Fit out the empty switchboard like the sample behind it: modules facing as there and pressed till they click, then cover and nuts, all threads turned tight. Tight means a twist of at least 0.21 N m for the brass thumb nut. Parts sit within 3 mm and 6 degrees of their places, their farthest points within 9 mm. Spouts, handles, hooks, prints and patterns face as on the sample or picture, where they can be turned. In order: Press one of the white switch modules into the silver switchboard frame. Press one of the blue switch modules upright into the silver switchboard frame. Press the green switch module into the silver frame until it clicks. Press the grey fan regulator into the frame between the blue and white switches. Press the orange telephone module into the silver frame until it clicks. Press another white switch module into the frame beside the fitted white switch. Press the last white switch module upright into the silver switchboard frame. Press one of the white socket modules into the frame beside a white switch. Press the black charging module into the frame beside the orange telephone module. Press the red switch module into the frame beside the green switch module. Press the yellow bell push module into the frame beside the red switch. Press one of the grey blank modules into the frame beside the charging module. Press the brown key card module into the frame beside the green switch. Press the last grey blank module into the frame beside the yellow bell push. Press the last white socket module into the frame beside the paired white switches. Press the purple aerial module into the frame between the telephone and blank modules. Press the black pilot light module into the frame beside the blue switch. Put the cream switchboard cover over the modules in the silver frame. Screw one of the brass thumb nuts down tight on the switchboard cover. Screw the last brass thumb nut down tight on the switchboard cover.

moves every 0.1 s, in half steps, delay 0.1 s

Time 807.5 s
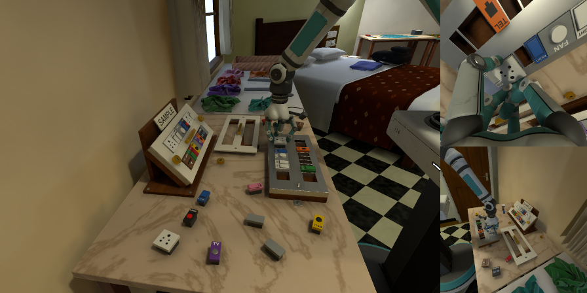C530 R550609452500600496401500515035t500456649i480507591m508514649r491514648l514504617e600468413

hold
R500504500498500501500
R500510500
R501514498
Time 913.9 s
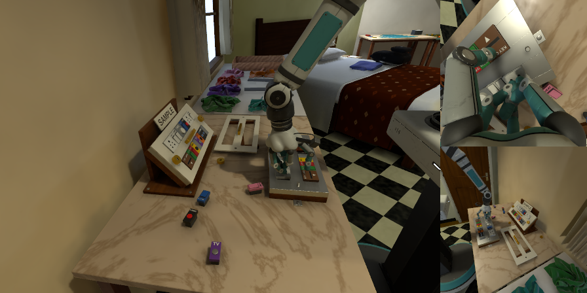C530 R548610402519598497403519515038t500440647i480507590m508507644r491507644l514504617e593465390

R517536498m502515507r502516507
R513526499m501522509r502521508
R511522499m500523509r500523509
R511496499m500523508r500523508
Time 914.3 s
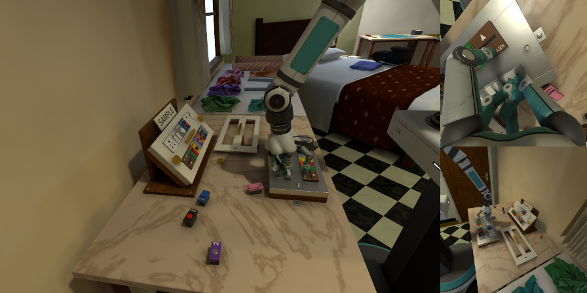C530 R548612402518598497403519515035t500440647i480507590m508503642r492503642l514504617e592466390

R513472499
R506474500t500503499m503502503r498502503
Rm502491499
R502496501t500501500r500490498
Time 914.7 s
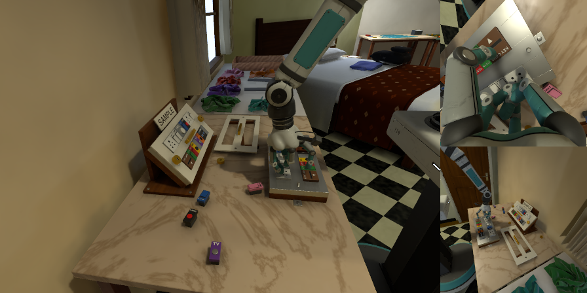C530 R549608401519598497403520515054t500441647i480507590m508521649r492521649l514504617e595464389

Rt500499500m499496498
Rt500498501
R499494498500504500500t500499500
R491490489499510502500
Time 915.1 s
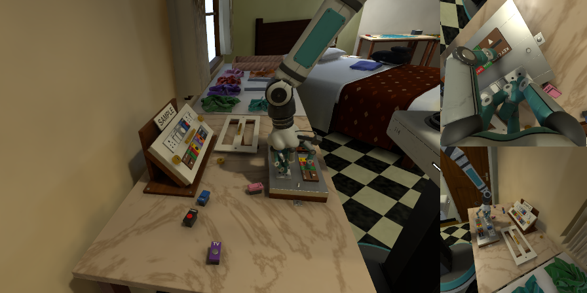C530 R549607401520598497403520515042t500442647i480507590m509512647r492512647l514504617e595464389

R471488469501524504500
R450486447503540505500
R429492425502554507500
R414502410502564509500
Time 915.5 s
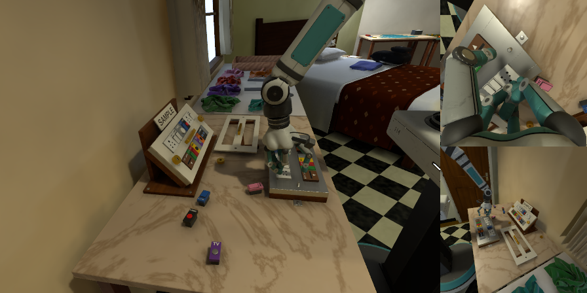C530 R542605395517598495407517533042t500441646i480507590m508512646r492512647l514504617e595464386

R412510406504570509500
R410512405506572508500
R410512405506572508500
R410514405507572506500
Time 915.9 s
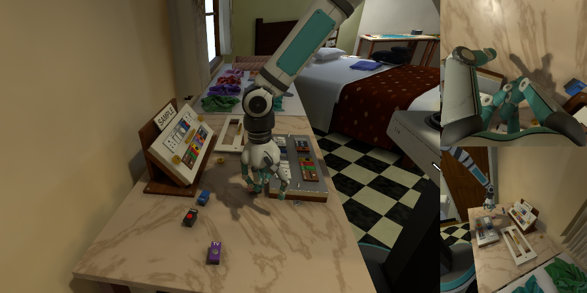C530 R522607374508599493435510576042t500441646i480507590m508512646r492512647l514504617e587469378

R410514405507572506500
R412514406507568504500
R423514419507560504500
R440514438505548504500
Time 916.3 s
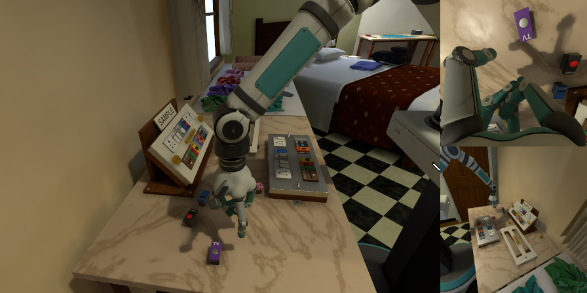C530 R502610352502600497484503599042t500441646i480507590m508512646r492512647l514504617e576480367

R464510463503530503500
R484506483501514502500
hold
hold
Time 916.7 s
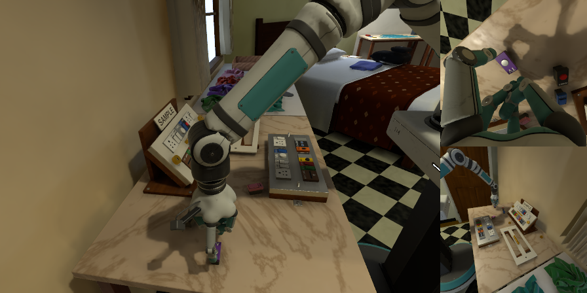C530 R492613343500600500509500600042t500441646i480507590m508512646r492511647l514504617e571488361

R501498502
R501498502500500500500
hold
R502500501
R502514501
R503526503
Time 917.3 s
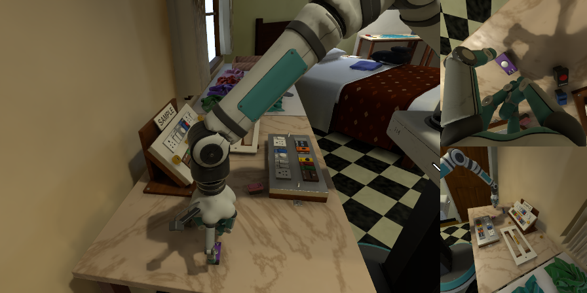C530 R492613343500600500509500600042t500441646i480507590m508512646r492511647l514504617e571488361

R503526503
R502518501
R502508501
hold
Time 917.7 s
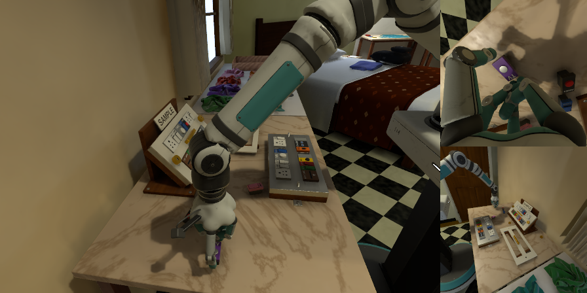C530 R492619343500600500509500600042t500441646i480507590m508512646r492511647l514504617e569491361

hold
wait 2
Rt500507500
hold
Rt500506500
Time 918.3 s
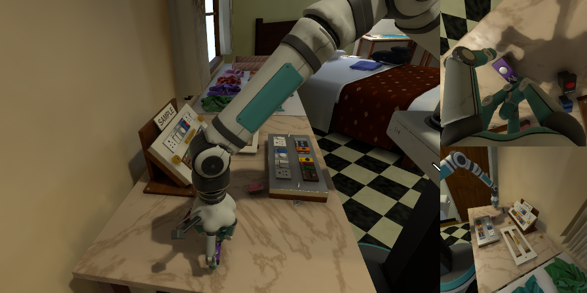C530 R492619343500600500509500600041t500443647i480507590m508512646r492511647l514504617e569491361

Rt500506500
Rt500505500
Rt500505500
Rt500506499
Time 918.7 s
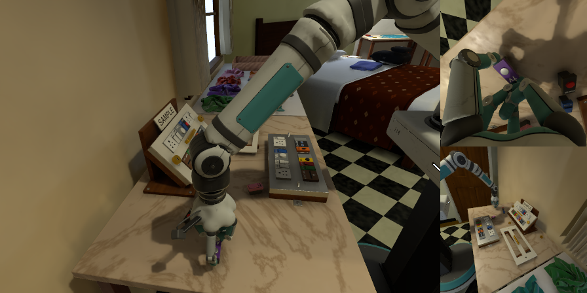C530 R492619343500600500509500600036t500450647i480507590m508512646r492512647l514504617e569491361

Rt500507499m500499500r499501500
Rm500498500r498501500
Rt500507499
Rr498498499
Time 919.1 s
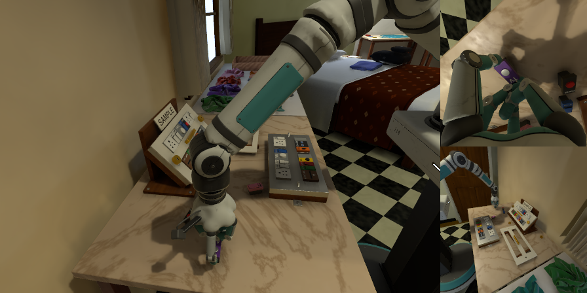C530 R492619343500600500509500600036t500453647i480507590m509513647r491513648l514504617e569491361

Rm500495499r499496499
R503498503t500511499m500494498r500494498
R510492509500496500500t500513498m500493497r502492497
R519486522500490500500t500514497m501492497
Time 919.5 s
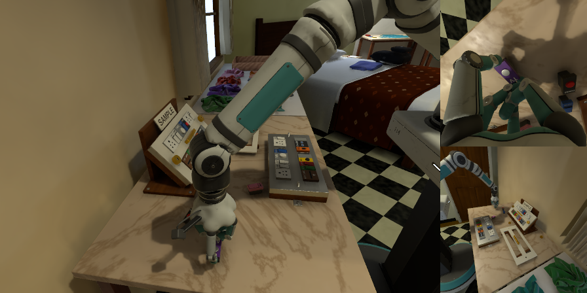C530 R493619343500600500508500600035t500455647i480507590m508513648r491513647l514504617e569491361

R535474545500480500500t500514496r502492496
R556464567500468500500m501491497r502491496
R573460588500460500500t500514496m500490496r501490496
R583462599500454500500
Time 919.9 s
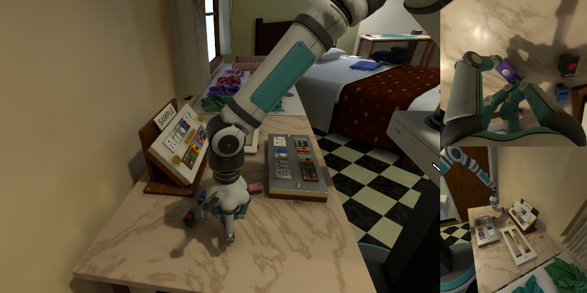C530 R502613354500600500489500599035t500455647i480507590m509513648r491513647l514504617e575482366

R586462604500450500500
R588462605501450498500
R588464605501450498500
R588466605501450498500
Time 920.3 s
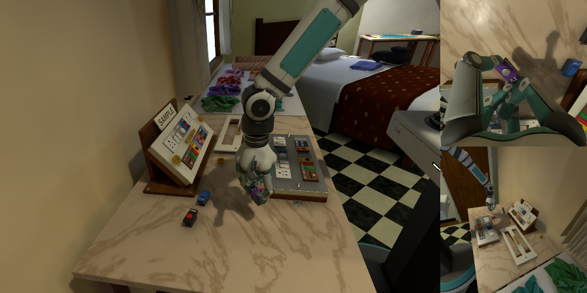C530 R521605377499600499453500588035t500455647i480507590m510513648r492513647l514504617e588468377

R587474607502450499500
R587482607502450499500
R588492605501450498500
R586498604501450498500
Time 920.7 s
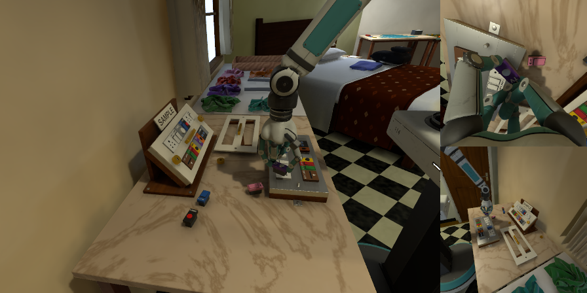C530 R540600400500600500423500564035t500455647i480507590m510513648r492513647l514504617e602459386

R585500606502450501500
R586500604502450501500
R578508594502456499500
R565516580502464499500
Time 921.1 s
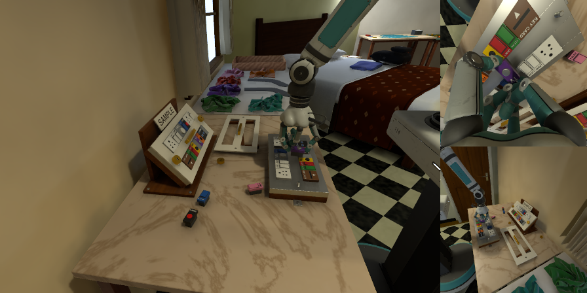C530 R559600423499600499405499531035t500455647i480507590m510513648r492513647l514504617e612456393

R542514553502476499500
R521510529502486499500
R509506513
hold
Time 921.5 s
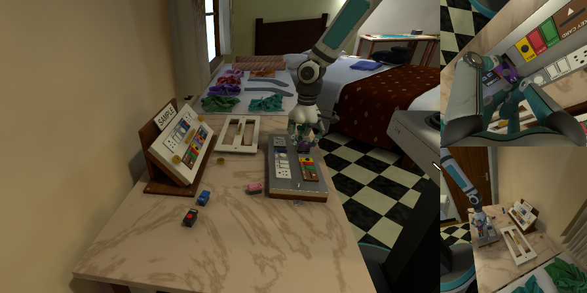C530 R567603433500600500401500515035t500455647i480507590m510513648r492513647l514504617e614457399

hold
hold
hold
hold
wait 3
